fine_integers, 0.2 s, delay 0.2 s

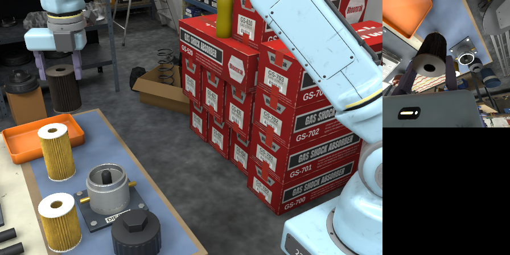R 452 -460 220, 0 0 -100, -88 47 0, 57. Base. Camera 602 270 524, -42 -74 -52, -87 50 0
45182,-45958,22042,-16226,26894,28,5693,0,0,0

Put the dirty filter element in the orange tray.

46337,-53910,17167,-12557,28743,-16,4773,2,8,0
